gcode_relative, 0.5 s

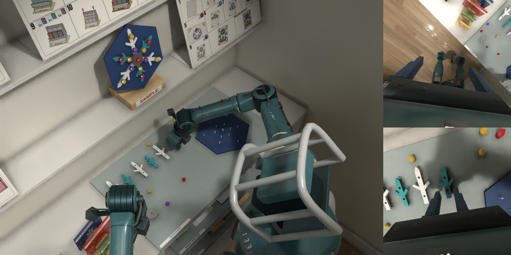R 474 -453 46, 23 -12 -96, -47 -88 0, 31. L 401 115 388, 0 0 -100, 0 -100 0, 110. Base. Camera 139 481 1354, 18 -61 -77, -96 -27 -1

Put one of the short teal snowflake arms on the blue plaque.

T1 G91 G1 X-1.1 Y-1.1 Z-12.0 A0.0 B0.0 C0.0 S23.7
